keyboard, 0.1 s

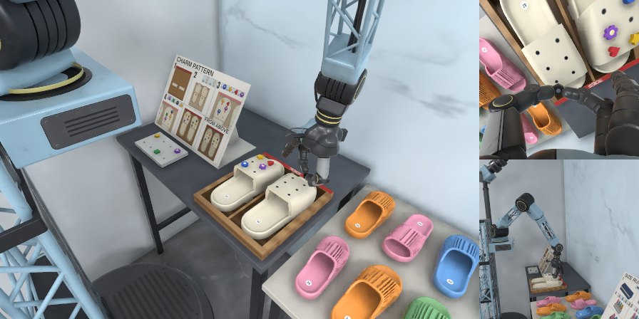R 193 511 601, -11 99 3, -18 -5 98, 12, tips 0 -20 158, 30 101 173, 0 16 160, -30 101 173. Camera 1399, 1 61 80, 100 -1 0

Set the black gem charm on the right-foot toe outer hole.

> f4 x12
